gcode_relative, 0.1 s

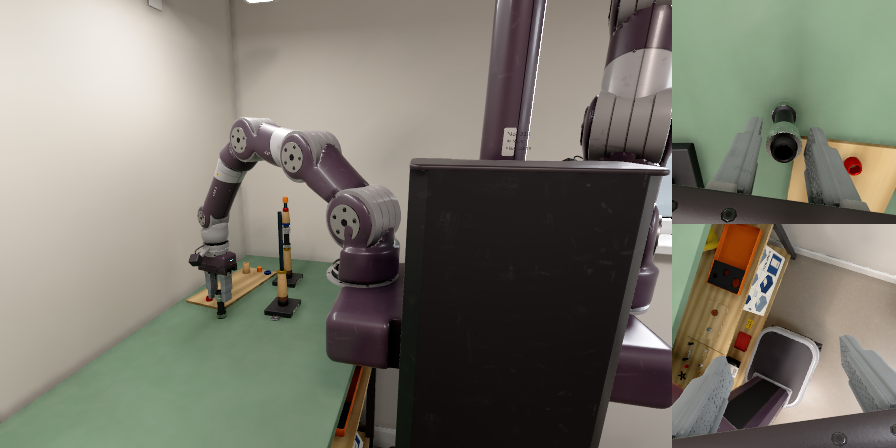R 286 -193 288, 24 36 -90, 51 -84 -20, 94. L 266 615 68, -1 0 -100, 22 97 0, 39. Base. Camera -539 104 504, 94 21 -25, 22 -98 0

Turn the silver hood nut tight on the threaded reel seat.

T2 G91 G1 X0.4 Y-0.3 Z0.1 A-0.1 B-0.3 C11.9 S38.8
